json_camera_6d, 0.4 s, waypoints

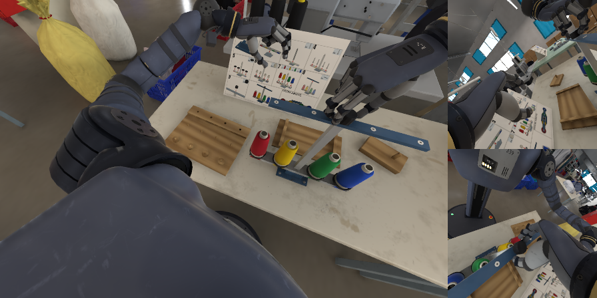R 256 -71 329, 0 48 88, -99 13 -7, 42, tips 15 18 124, 24 75 126, 6 75 125, -10 41 66, -22 39 59. L 151 -273 481, 60 47 65, -78 19 59, 44, tips 15 -17 125, 24 -77 125, 6 -76 125, -10 -40 66, -22 -39 60. Base. Head 44 60. Camera 559, 0 -50 -87
{"right": {"position": [0.256, -0.071, 0.329], "rotation": [0.143, 0.868, -0.476, -0.990, 0.126, -0.068], "gripper": 0.042, "thumb": [0.015, 0.018, 0.124], "index": [0.024, 0.075, 0.126], "middle": [0.006, 0.075, 0.125], "ring": [-0.010, 0.041, 0.066], "little": [-0.022, 0.039, 0.059]}, "left": {"position": [0.151, -0.273, 0.481], "rotation": [-0.155, 0.864, -0.478, -0.783, 0.188, 0.593], "gripper": 0.044, "thumb": [0.015, -0.017, 0.125], "index": [0.024, -0.077, 0.125], "middle": [0.006, -0.076, 0.125], "ring": [-0.010, -0.040, 0.066], "little": [-0.022, -0.039, 0.060]}, "base": [0.000, 0.000, 0.000], "head": [0.769, 1.048]}

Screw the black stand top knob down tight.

{"right": {"position": [0.256, -0.071, 0.329], "rotation": [0.131, 0.869, -0.477, -0.991, 0.116, -0.061], "gripper": 0.030, "thumb": [0.015, 0.025, 0.124], "index": [0.024, 0.067, 0.126], "middle": [0.006, 0.070, 0.125], "ring": [-0.010, 0.041, 0.066], "little": [-0.021, 0.039, 0.059]}, "left": {"position": [0.151, -0.273, 0.481], "rotation": [-0.155, 0.864, -0.479, -0.782, 0.189, 0.593], "gripper": 0.044, "thumb": [0.015, -0.017, 0.125], "index": [0.024, -0.077, 0.126], "middle": [0.006, -0.076, 0.125], "ring": [-0.010, -0.040, 0.066], "little": [-0.021, -0.039, 0.060]}, "base": [0.000, 0.000, 0.000], "head": [0.767, 1.047]}
